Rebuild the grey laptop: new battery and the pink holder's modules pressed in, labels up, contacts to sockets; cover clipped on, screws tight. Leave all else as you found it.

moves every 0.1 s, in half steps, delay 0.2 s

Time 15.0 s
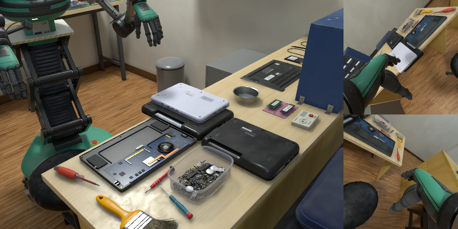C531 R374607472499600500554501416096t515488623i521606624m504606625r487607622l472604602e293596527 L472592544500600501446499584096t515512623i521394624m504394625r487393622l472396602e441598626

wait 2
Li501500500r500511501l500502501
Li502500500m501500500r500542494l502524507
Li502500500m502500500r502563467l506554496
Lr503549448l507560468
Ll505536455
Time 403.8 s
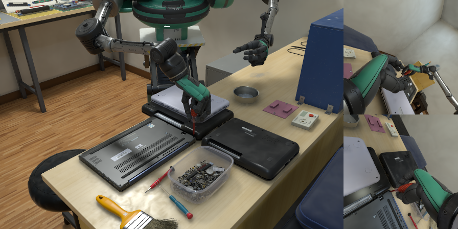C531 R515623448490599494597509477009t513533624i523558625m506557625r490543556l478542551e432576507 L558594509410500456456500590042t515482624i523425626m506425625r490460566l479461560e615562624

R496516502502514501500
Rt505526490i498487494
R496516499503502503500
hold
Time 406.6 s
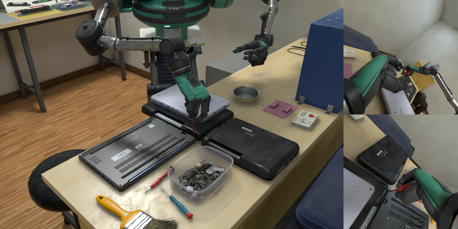C531 R515623448488599500572509431008t518533624i524558625m506555624r490543556l478542551e431578508 L558594509410500456456500590042t515482624i523425626m506425625r490460566l479461560e615562624

Rt503527489i497486494m501493496
hold
hold
R499516502502502501500
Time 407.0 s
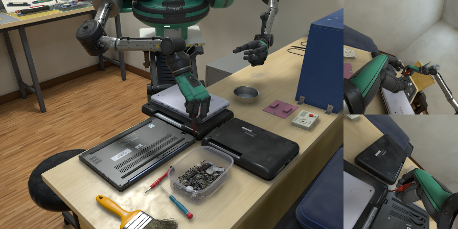C531 R515623448488599501569509429008t518533624i523558625m505554624r490543556l478542551e432578508 L558594509410500456456500590042t515482624i523425626m506425625r490460566l479461560e615562624

R500516500502504501500t501527489
R500514500502508501500
R500514500501510498500
R498516499501510498500
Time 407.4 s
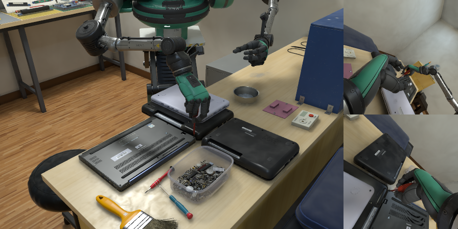C531 R515623447487599501568510428008t519533624i523558625m506554624r490543556l478542551e432578508 L558594509410500456456500590042t515482624i523425626m506425625r490460566l479461560e615562624

Rt500527489
hold
hold
R499514502t499524491i498487496m499494497
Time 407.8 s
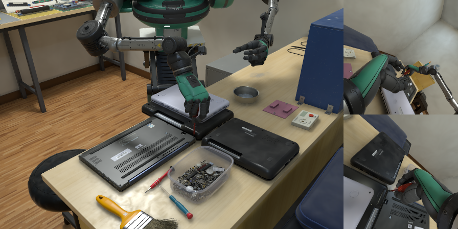C531 R515623447488599502564510424008t519533624i523558625m506554624r490543556l478542551e432578508 L558594509410500456456500590042t515482624i523425626m506425625r490460566l479461560e615562624

R499510502t498523491i498488496
R500508500t498522492m500495497
R498506499t499521493
Rt500520493i498489496
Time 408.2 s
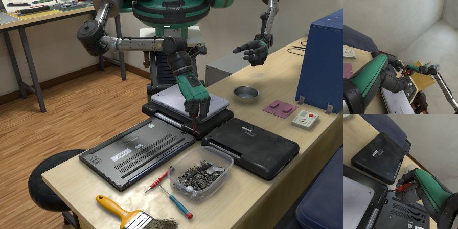C531 R515623447488599503564510424008t517533624i524558625m505555624r490543556l478542551e432578508 L558594509410500456456500590042t515482624i523425626m506425625r490460566l479461560e615562624

Rm500494497
Rt501519493i498490496
hold
hold
